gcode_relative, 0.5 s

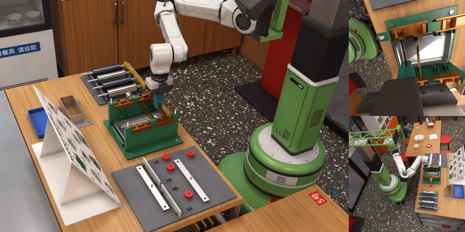R 684 -35 945, 0 0 -100, 100 2 0, 3. Base. Camera 1322 1177 1953, -40 -68 -61, -88 46 6

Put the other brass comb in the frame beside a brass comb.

G91 G1 X-0.4 Y-0.1 Z-11.0 A0.0 B0.0 C0.0 S0.4
